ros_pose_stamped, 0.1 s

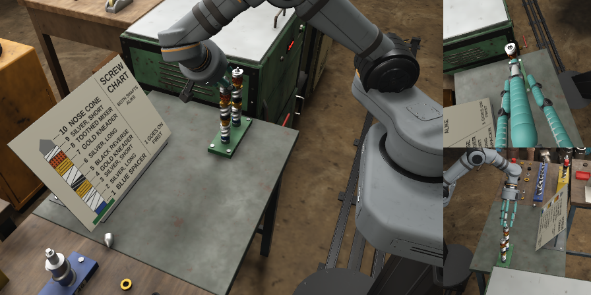R 530 -203 256, -10 -69 -72, -91 -24 35, 48. Base. Camera 265 612 841, 23 -67 -70, -95 -32 -1
pose: {position: {x: 0.5297, y: -0.2031, z: 0.2563}, orientation: {x: 0.769, y: -0.518, z: 0.164, w: 0.336}}
gripper: {position: 0.0484}
base: {forward: 0.0000, left: 0.0000, turn_left: 0.000}

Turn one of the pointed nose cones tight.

pose: {position: {x: 0.5301, y: -0.2051, z: 0.2554}, orientation: {x: 0.792, y: -0.534, z: 0.130, w: 0.265}}
gripper: {position: 0.0465}
